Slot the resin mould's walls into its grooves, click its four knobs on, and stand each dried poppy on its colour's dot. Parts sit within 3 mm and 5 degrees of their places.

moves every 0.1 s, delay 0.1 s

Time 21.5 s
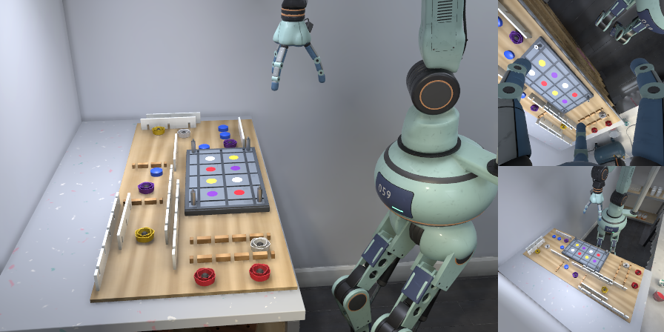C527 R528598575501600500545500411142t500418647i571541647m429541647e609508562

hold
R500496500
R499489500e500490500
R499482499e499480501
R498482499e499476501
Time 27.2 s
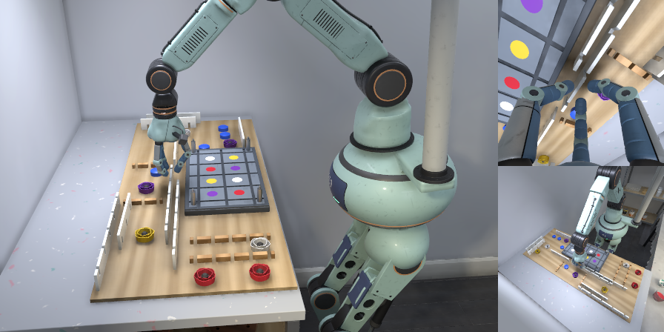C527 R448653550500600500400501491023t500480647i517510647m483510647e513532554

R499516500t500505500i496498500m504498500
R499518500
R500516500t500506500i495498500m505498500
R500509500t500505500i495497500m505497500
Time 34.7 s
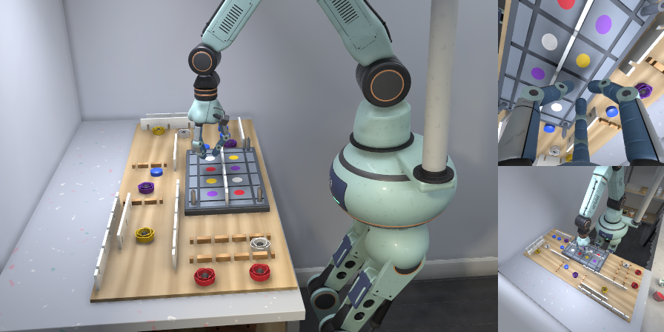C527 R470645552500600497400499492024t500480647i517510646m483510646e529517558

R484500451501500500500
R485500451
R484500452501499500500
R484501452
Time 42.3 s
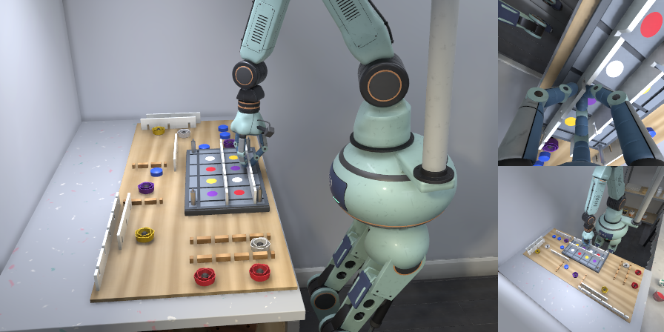C527 R499657569498600495401497486007t500486645i506507646m491506645e534514565

Rt500492501i509503501m494503502
Rt500497501i508502501m495502502
Rm496501501
hold
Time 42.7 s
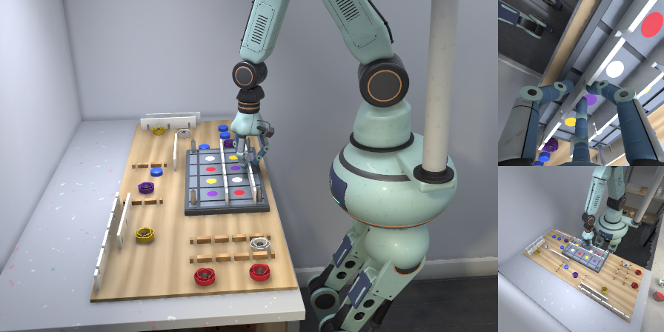C527 R499657569498600495401497486021t500481646i516510647m484509646e534514565

hold
R499500500
R497497499
R498484499
R496472498
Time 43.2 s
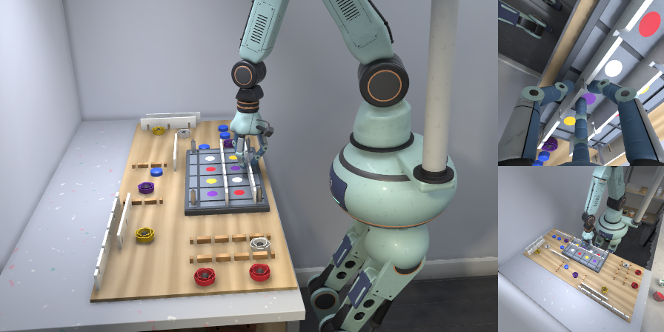C527 R498652568498600495401497486022t500481646i516510647m484509646e537512564

R485473486
R470481473t500505500i497498500m503498500
R462490466501501499500t500510495i487492493m513493493
R459496464t500504500i497498500m503498500
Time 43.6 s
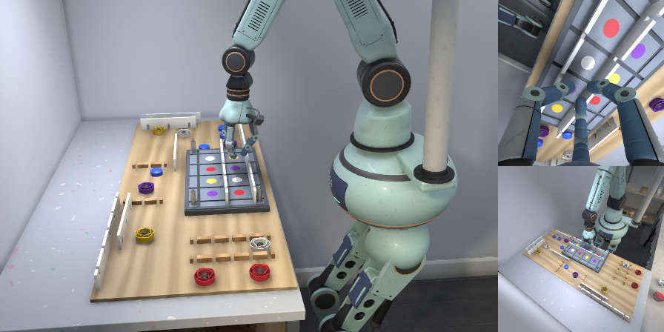C527 R488645559498600496401498487012t500485645i512507645m488507645e539511560

R459499464t500512494i484491490m516491490
R459500463500501500500t500497502i504502503m496502503
R459500463501501500500t500508496i489493494m511494494
R460500464t500495503i506504504m494504504
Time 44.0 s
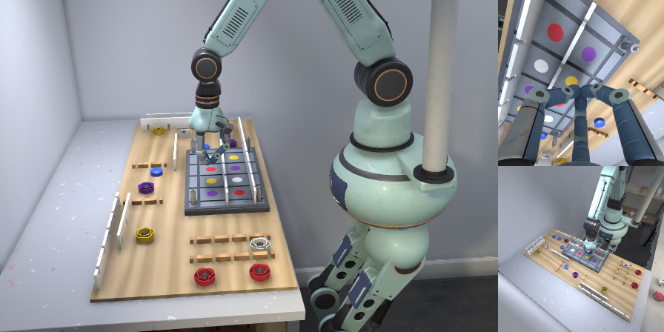C527 R468645541499600498401499488000t500491643i506503643m494503643e529518553

R460500463500500500500
R459500463500501500500
R459500464
R460500464500500500500
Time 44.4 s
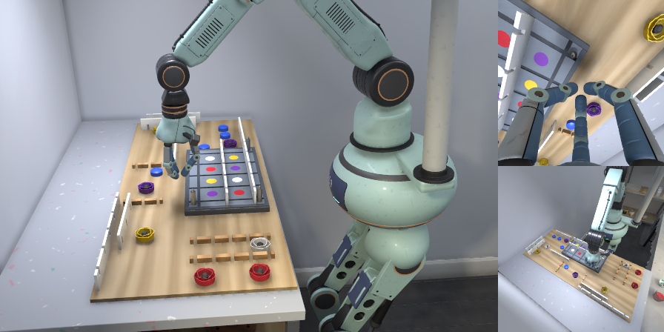C527 R452645527500600498401500489012t500486646i512507646m488507646e518528545

R459501463501500500500
R459501464
R459501464500501501500
R460501464500501500500
